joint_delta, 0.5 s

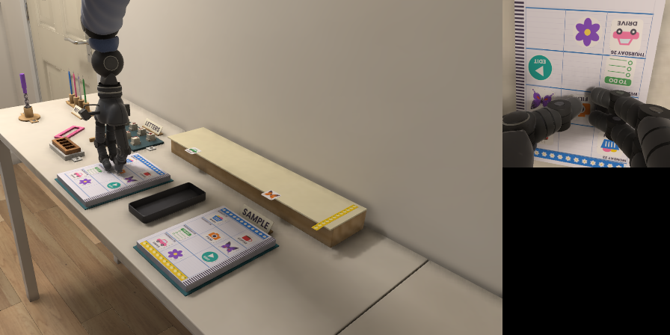R joints 97 10 -118 98 -70 6 76, 694 27 -12, -5 -13 -99, -18 98 -12, 8, tips 0 -16 177, 15 14 179, -15 14 178. Torso joints 787. Camera 380 -1062 530, 51 74 -44, 84 -55 5

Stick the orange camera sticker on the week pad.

R500502499500500500498501t500500500i500500499m500500500
